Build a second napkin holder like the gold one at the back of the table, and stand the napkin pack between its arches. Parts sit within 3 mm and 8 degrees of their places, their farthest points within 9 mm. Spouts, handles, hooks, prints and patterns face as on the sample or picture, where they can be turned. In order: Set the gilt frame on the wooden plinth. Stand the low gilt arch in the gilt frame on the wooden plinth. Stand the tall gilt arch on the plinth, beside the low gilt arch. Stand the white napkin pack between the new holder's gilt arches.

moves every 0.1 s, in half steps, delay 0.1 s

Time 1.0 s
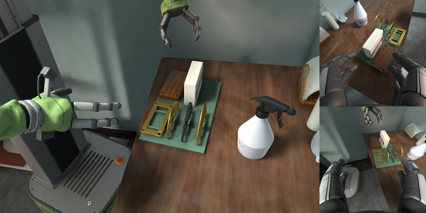C546 R453613365544556570588490453126t518426647i518574647m482574647r482426647e383566384 L513631455522568430402512481077t518550647i518457647m482457647r482543647e426582475

L490512443520510496500t500491500i500512500m500512500r500488500
L480504442518510495500t500491500i500512500m500512500r500488500
L474498440518510495500t500492500i500512500m500512500r500488500
L474498440518510495500t500489500i500512500m500512500r500488500
L476498441516510496500t500488500i500506500m500506500r500494500
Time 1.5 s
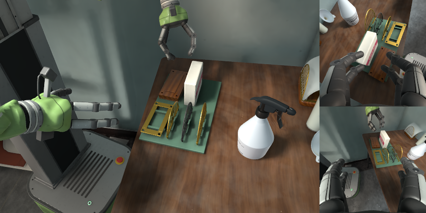C546 R453613364544556570588490453126t518426647i518574647m482574647r482426647e383566384 L509633439518579442402518494045t518536647i518475647m482475647r482525647e420582475

L475500443516510496500t500487500i500505500m500505500r500495500
L476500441518510497500t500497499i500503499m500503499r500497499
L474500440518510497500t500490496i500517494m500517494r500483494
L474500440516510496500t500496500i500501500m500501500r500499500
L475498443516510496500
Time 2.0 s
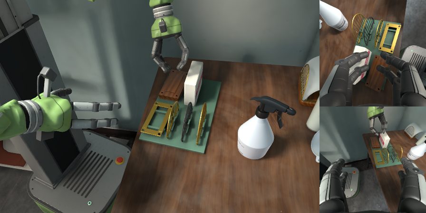C546 R453613364544556570588490453126t518426647i518574647m482574647r482426647e383566384 L502634423516587454402521506018t518521645i518487644m482487644r482513644e419581477

L476498441518510497500t500502501i500495502m500495502r500505502
L474500440518512497500t500499501i500496501m500496501r500504501
L474502442518512497500t500499500
L475504444518510497500
L473510450517510499500
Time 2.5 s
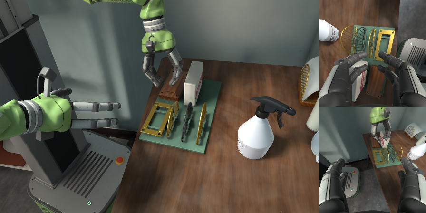C546 R453613364544556570588490453126t518426647i518574647m482574647r482426647e383566384 L496634407515593468404522519025t518521647i518480647m482480647r482520647e426580475

L473518457518510501500
L474528467520508504500
L475538478519506506500
L474546490519504508500
L475552499518504510500
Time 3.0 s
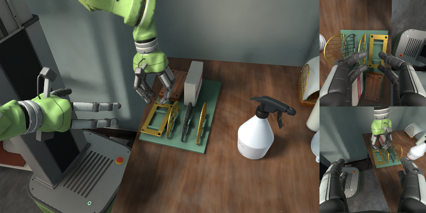C546 R453613364544556570588490453126t518426647i518574647m482574647r482426647e383566384 L489643400510598484405514529025t518521646i518480647m482480647r482520647e432580468

L476554503517504511500
L477554506517504511500
L482546505514502508500
L486538506510502507500
L488524505507500504500
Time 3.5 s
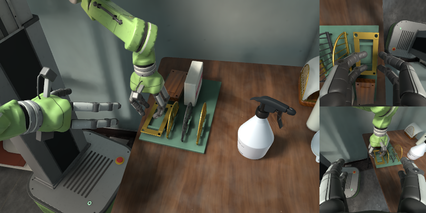C546 R453613364544556570588490453126t518426647i518574647m482574647r482426647e383566384 L484656401502600498405502532025t518521646i518480647m482480647r482520647e436581462

hold
hold
hold
hold
hold
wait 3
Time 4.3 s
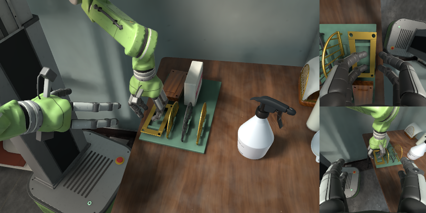C546 R453613364544556570588490453126t518426647i518574647m482574647r482426647e383566384 L483658401500600500405500532025t518521646i518480647m482480647r482520647e436581461

L499508504t500497500i500504500m500504500r500496500
L499518504499502502500t500495500i500505500m500505500r500495500
L499516502i500505500m500505500r500495500
L500506500500500500500t500495500i500506500m500506500r500494500
L499502502t500495500i500505500m500505500r500495500
Lt500495500i500506500m500506500r500494500
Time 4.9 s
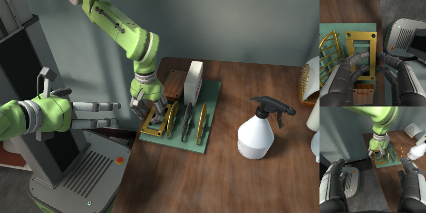C546 R453613364544556570588490453126t518426647i518574647m482574647r482426647e383566384 L483661401500600500405500533014t518515646i518485647m482485647r482515647e437581460

Lt500498499i500504498m500504498r500496498
Lt500494497i500510495m500511495r500489495
Lt500490495i500517492m500517492r500483492
Lt500488495i500518492m500518492r500481492
Lt500493497i500510496m500511495r500488495
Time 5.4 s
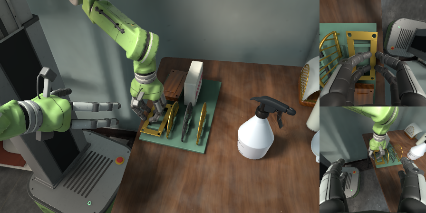C546 R453612364544556570588490453126t518426647i518574647m482574647r482426647e383566384 L484660401500600500405500533001t518509645i518492645m482491645r482510645e437581460

L497504503
L498494506t500496498i500509496m500510496r500489495
L499482510t500495498i500510495m500511495r500487494
L508470523i500512495m500512495r500486494e491502516
L514468544t500494497i500513494m500513494r500485493e486504525
L521476569r500484493e481504534
